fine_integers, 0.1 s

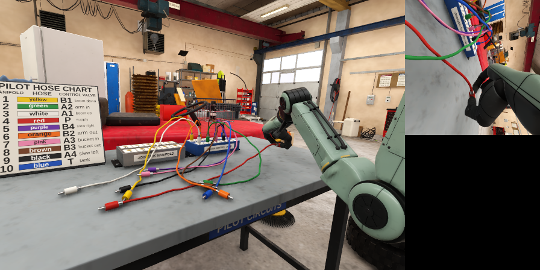R 489 -345 924, -9 -62 -78, 96 -26 10, 3, tips 23 40 128, 25 70 131, 8 55 74, -14 53 66. Camera 133 435 1100, 71 -68 -18, -69 -73 4
48925,-34498,92401,20858,15333,-6401,261,2269,4043,12836,2532,6961,13078,829,5466,7437,-1356,5269,6635

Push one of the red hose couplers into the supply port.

52237,-35850,94972,22942,15296,-4073,0,2469,6143,11636,2832,4961,11778,829,5453,7556,-1351,5207,6689
